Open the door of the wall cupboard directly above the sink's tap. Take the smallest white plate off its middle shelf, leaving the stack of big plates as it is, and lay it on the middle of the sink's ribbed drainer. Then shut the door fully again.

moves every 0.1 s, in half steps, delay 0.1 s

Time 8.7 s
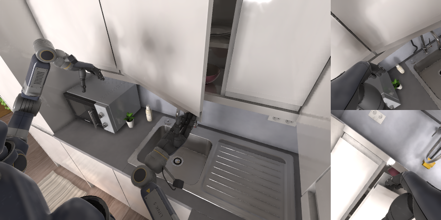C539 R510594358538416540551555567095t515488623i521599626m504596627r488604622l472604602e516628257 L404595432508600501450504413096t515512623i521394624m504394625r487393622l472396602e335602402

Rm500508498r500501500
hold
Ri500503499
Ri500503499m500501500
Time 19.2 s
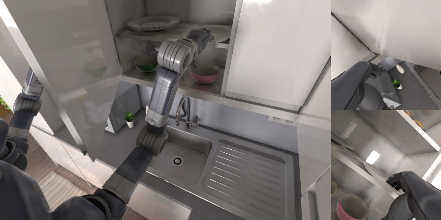C539 R525555406533572561534430563088t515495625i521598625m504598625r488599621l472598605e480609346 L404595432508600501450504413096t515512623i521394624m504394625r487393622l472396602e335602402

R502502493502500499500t500504500i500499500l500497502
R503500497509500496500t500511500i501500500m500499500l500490504
R505498505518500491500t500511500
R509496510528500487500t500510500l500492502
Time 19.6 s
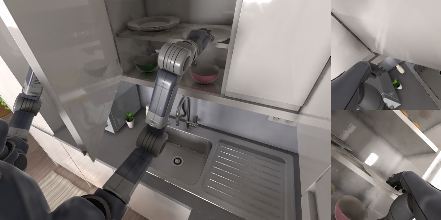C539 R525554406534569563533428561083t515499625i521598625m504598625r488598621l472595607e480610347 L404595432508600501450504413096t515512623i521394624m504394625r487393622l472396602e335602402

R510494514533500483500t500502500i500495500m500496500r500498500l500501500
R508494516534500481500t501513500i499488501m500492500r500497501
R510494516534500481500t500503500i500493500r500492500l500498500
R512494513535500483500i500491500m500490501r500488500l501495501
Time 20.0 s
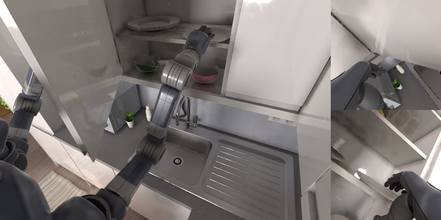C539 R527552411542546578521411540064t515512625i521590626m504592625r488595622l472591609e478622347 L404595432507600501450504413096t515512623i521394624m504394625r487393622l472396602e335602402

R512494513535500483500t500511499i500494500m500495500r500491500l500497500
R510496514534500481500t500498500i500499500r500498500
R510496514534500481500t500502500i500498500m500498500r500498500l499503498
R511496510528500487500t500492500m500498500
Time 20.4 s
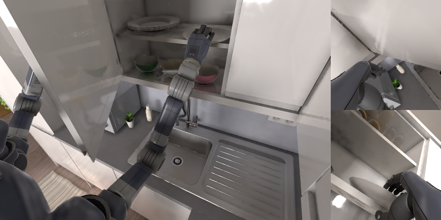C539 R530550416547518587508402516054t515516625i521585626m504586625r488586622l473583611e477634345 L404595432508600501450504413096t515512623i521394624m504394625r487393622l472396602e335602402

R507498504516500492500t500503500m500496500r500496500l499504498
R504498499509500496500t500510500i500490500m500489500r500489500l499496498
Ri500489500m500488500r500488500
Rt500503500i500488500m500489500r500489500
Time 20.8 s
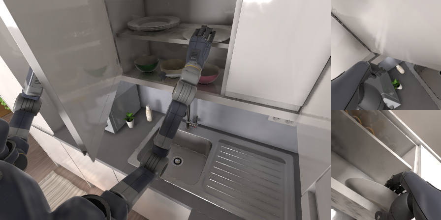C539 R531549417548505588503400504044t515519625i521579626m504578625r488578622l473581611e479639343 L405595432507600501450504413096t515512623i521394624m504394625r487393622l472396602e335602402

Rt500503500r500495500l500493499
Rt500504499i500497499m500499500r500497500
Rt501514497i500494498m500498499
Rt500501500i500499500m500499500l500498500
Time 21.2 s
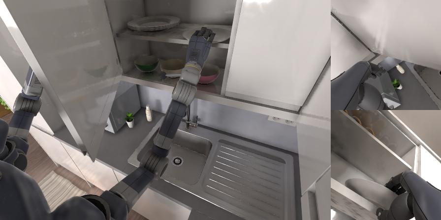C539 R531549417547505588503400504030t515524624i521570625m504570625r488570622l473573609e479639343 L404595432508600501450504413096t515512623i521394624m504394625r487393622l472396602e335602402

Rt500501500i500497500m500496500r499496500l500496500
Rt499500501i500498501m500496500r499495500l500495500
Ri500496500m500495500r500495500l500495500
Rt500503500i500496500m500495500r500495500l500495500
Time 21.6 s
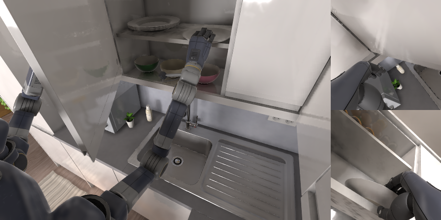C539 R531549417547505588503400504022t515529624i521566625m504566625r487566622l473569609e479639343 L404595432508600501450504413096t515512623i521394624m504394625r487393622l472396602e335602402

Rt500503500i500495500m500496500r500495500l500495500
Rt500503500i500495500m500495500r500495500l500495500
Rt500503500i500495500m500495500r500495500l500495500
Rt500504500i500495500m500495500r500495500l500495500
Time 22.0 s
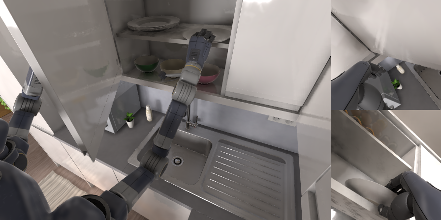C539 R531549417547505588503400504013t515532624i521560625m504561625r487560622l472563609e479639343 L404595432508600501450504413096t515512623i521394624m504394625r487393622l472396602e335602402

Rt500504500i500495500m500495500r500495500l500495500
Rt500504500i500495500m500495500r500495500l500495500
Rt500499500i500495500m500495500r500495500l500495500
Ri500495500m500495500r500496500l501500500
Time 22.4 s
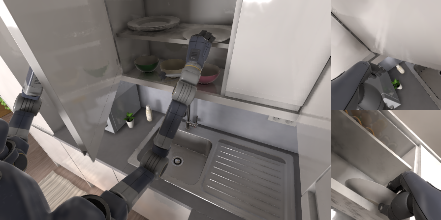C539 R531549417547505588503400504005t515534625i521555626m504555625r487554622l472558610e479639343 L404595432508600501450504413096t515512623i521394624m504394625r487393622l472396602e335602402

Rt501514495i499494497m500498498r500496500l501498499
R501502496t503529488i499488493m500496496l501497499
Rt505538481i499484490m501494495r501494497l500497499
Rt505534483r502492496
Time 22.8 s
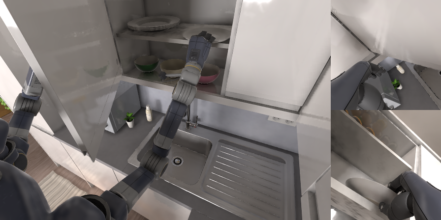C539 R531549418547505588502400505000t515538623i521551624m504551623r487552623l472557609e479639343 L404595432508600501450504413096t515512623i521394624m504394625r487393622l472396602e335602402

Rl501497499
R496494491m500493497
R489488488i501482491r501494497
R480480487
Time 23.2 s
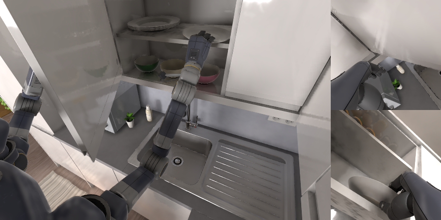C539 R530548417547505588502400505000t515539623i519551624m505551623r488550622l472556609e479639343 L404595432507600501450504413096t515512623i521394624m504394625r487393622l472396602e335602402

R473474484
R466472474
R463474460r500498499
R458480441e470502512
